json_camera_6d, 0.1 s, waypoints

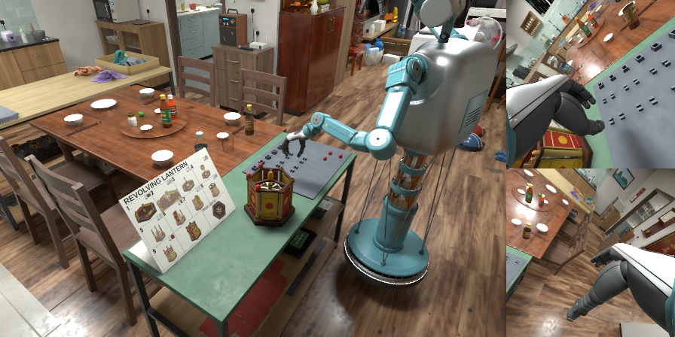R 587 -775 1583, 1 83 55, -62 -43 66, 96, tips 15 -12 123, 21 106 124, 4 106 125. L 186 -70 1483, -5 83 55, 92 26 -31, 38, tips 15 -20 124, 21 -73 126, 4 -74 126. Base. Camera 927, 0 -83 -55
{"right": {"position": [0.587, -0.775, 1.583], "rotation": [-0.785, 0.346, -0.514, -0.620, -0.431, 0.656], "gripper": 0.096, "thumb": [0.015, -0.012, 0.123], "index": [0.021, 0.106, 0.124], "middle": [0.004, 0.106, 0.125]}, "left": {"position": [0.186, -0.070, 1.483], "rotation": [0.398, -0.492, 0.774, 0.916, 0.257, -0.308], "gripper": 0.038, "thumb": [0.015, -0.020, 0.124], "index": [0.021, -0.073, 0.126], "middle": [0.004, -0.074, 0.126]}, "base": [0.000, 0.000, 0.000]}

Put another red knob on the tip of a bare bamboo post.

{"right": {"position": [0.587, -0.774, 1.584], "rotation": [-0.785, 0.346, -0.513, -0.619, -0.433, 0.655], "gripper": 0.096, "thumb": [0.015, -0.012, 0.123], "index": [0.021, 0.106, 0.124], "middle": [0.004, 0.106, 0.125]}, "left": {"position": [0.296, -0.085, 1.594], "rotation": [0.253, -0.532, 0.808, 0.967, 0.155, -0.201], "gripper": 0.038, "thumb": [0.016, -0.020, 0.124], "index": [0.021, -0.073, 0.125], "middle": [0.004, -0.074, 0.126]}, "base": [0.000, 0.001, 0.000]}
